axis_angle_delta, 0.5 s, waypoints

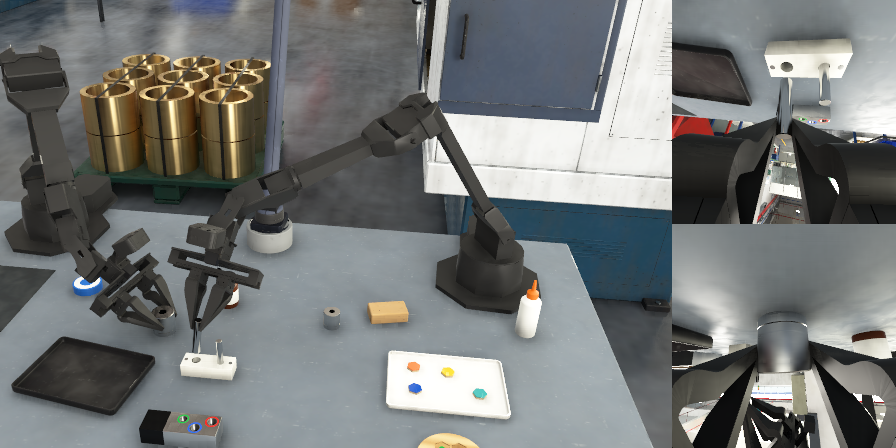R 343 -96 29, 14 82 -56, -99 17 0, 39. L 428 0 97, 70 -13 -70, 10 99 -9, 12. Camera 1200 336 724, -87 -14 -48, -17 98 3

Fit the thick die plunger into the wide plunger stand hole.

right gripper: 2.9
left position: -0.3 -0.4 -1.0; rotation: 0.98 -0.13 -0.15 0.7; gripper: 0.2
